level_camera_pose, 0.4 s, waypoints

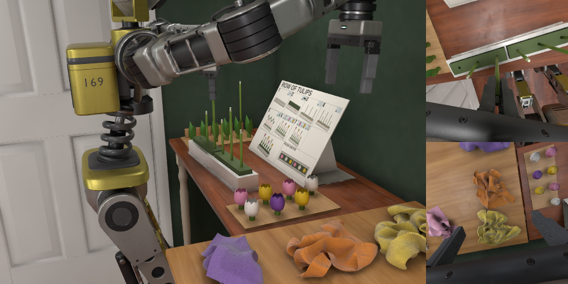R 265 154 837, -8 100 -3, -29 0 96, 110. L -11 287 1408, 0 100 0, -12 0 -99, 7. Base. Camera 546, -1 31 95, 100 4 0
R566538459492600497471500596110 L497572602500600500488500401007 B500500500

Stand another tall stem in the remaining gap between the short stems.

L497574602500600500488500401000
